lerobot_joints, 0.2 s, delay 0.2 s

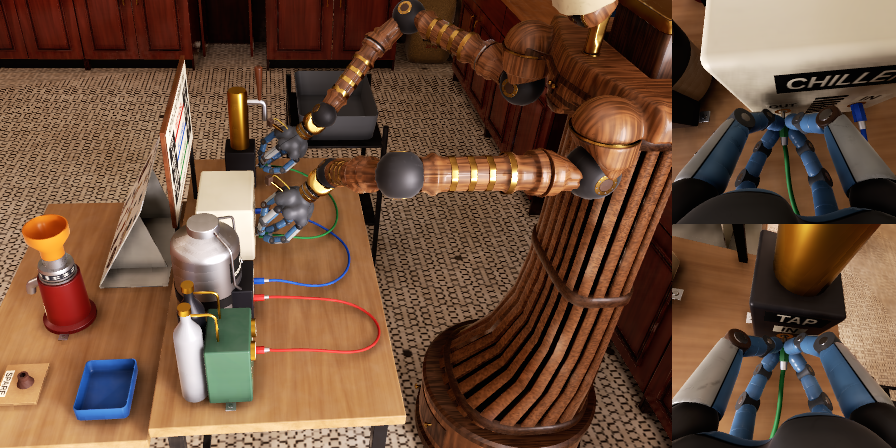R joints 56 103 -132 99 28 -31 -140, 832 -487 71, 70 -12 -70, -47 -82 -33, 16, tips 0 -17 175, 13 0 174, 4 19 177, -18 -5 176. L joints 8 95 -121 89 46 -57 -125, 834 -98 72, 67 -6 -74, 45 -76 47, 16, tips 0 15 175, 12 0 174, 3 -20 176, -18 4 176. Torso joints 295. Base. Camera 813 1415 1216, -10 -80 -59, -99 10 4
{"right_j1.pos": 56.2, "right_j2.pos": 103.2, "right_j3.pos": -131.8, "right_j4.pos": 99.1, "right_j5.pos": 28.1, "right_j6.pos": -31.4, "right_j7.pos": -139.7, "right_grip.pos": 8, "right_thumb_x.pos": 0.0, "right_thumb_y.pos": -16.7, "right_thumb_z.pos": 174.9, "right_index_x.pos": 13.0, "right_index_y.pos": 0.3, "right_index_z.pos": 173.6, "right_middle_x.pos": 3.8, "right_middle_y.pos": 19.3, "right_middle_z.pos": 176.8, "right_ring_x.pos": -17.6, "right_ring_y.pos": -4.9, "right_ring_z.pos": 176.1, "left_j1.pos": 7.6, "left_j2.pos": 94.8, "left_j3.pos": -120.5, "left_j4.pos": 89.1, "left_j5.pos": 46.0, "left_j6.pos": -57.2, "left_j7.pos": -124.8, "left_grip.pos": 8, "left_thumb_x.pos": 0.0, "left_thumb_y.pos": 15.4, "left_thumb_z.pos": 175.1, "left_index_x.pos": 12.2, "left_index_y.pos": 0.0, "left_index_z.pos": 173.6, "left_middle_x.pos": 3.1, "left_middle_y.pos": -19.9, "left_middle_z.pos": 176.1, "left_ring_x.pos": -18.2, "left_ring_y.pos": 4.2, "left_ring_z.pos": 176.0, "t1.pos": 295.4, "forward.pos": 0.0, "left.pos": 0.0, "turn_left.pos": 0.0}

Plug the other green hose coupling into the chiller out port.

{"right_j1.pos": 55.9, "right_j2.pos": 103.1, "right_j3.pos": -131.9, "right_j4.pos": 98.5, "right_j5.pos": 28.2, "right_j6.pos": -31.2, "right_j7.pos": -139.8, "right_grip.pos": 0, "right_thumb_x.pos": 0.0, "right_thumb_y.pos": -14.7, "right_thumb_z.pos": 173.9, "right_index_x.pos": 10.0, "right_index_y.pos": 0.3, "right_index_z.pos": 171.6, "right_middle_x.pos": -0.3, "right_middle_y.pos": 9.3, "right_middle_z.pos": 170.8, "right_ring_x.pos": -8.6, "right_ring_y.pos": 0.1, "right_ring_z.pos": 171.1, "left_j1.pos": 7.5, "left_j2.pos": 94.7, "left_j3.pos": -120.5, "left_j4.pos": 88.5, "left_j5.pos": 46.1, "left_j6.pos": -56.9, "left_j7.pos": -125.1, "left_grip.pos": 0, "left_thumb_x.pos": 0.0, "left_thumb_y.pos": 13.4, "left_thumb_z.pos": 174.1, "left_index_x.pos": 9.2, "left_index_y.pos": 0.0, "left_index_z.pos": 171.6, "left_middle_x.pos": 0.0, "left_middle_y.pos": -11.0, "left_middle_z.pos": 172.1, "left_ring_x.pos": -10.3, "left_ring_y.pos": 0.2, "left_ring_z.pos": 172.0, "t1.pos": 295.4, "forward.pos": 0.2, "left.pos": 0.0, "turn_left.pos": 0.0}
